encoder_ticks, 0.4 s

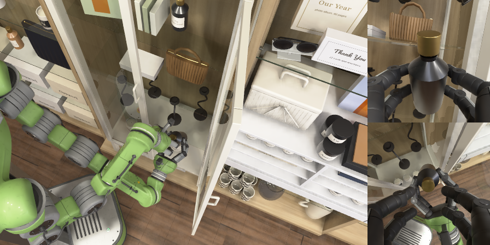R joints -15 -13 88 62 128 146 -154, 535 -51 1055, 38 21 -90, 42 -91 -4, 38, tips 18 -27 147, 18 27 147, -18 27 147, -18 -27 146. L joints -50 22 34 19 40 117 -18, 590 -22 961, 72 66 20, 66 -75 10, 43, tips 19 28 146, 18 -30 146, -18 -32 146, -18 30 146. Torso joints 667. Camera 385 -517 2237, 18 39 -90, 93 -36 3
1879,1905,3047,2757,3503,3711,294,38,18,-27,147,18,27,147,-18,27,147,-18,-27,146,1482,2293,2430,2267,2507,3378,1840,43,19,28,146,18,-30,146,-18,-32,146,-18,30,146,667

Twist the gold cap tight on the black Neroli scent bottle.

1880,1902,3032,2770,3514,3700,304,38,18,-27,147,18,26,147,-18,28,147,-18,-28,146,1482,2292,2432,2268,2507,3378,1839,28,19,-3,132,18,16,123,-18,16,123,-18,-15,124,667
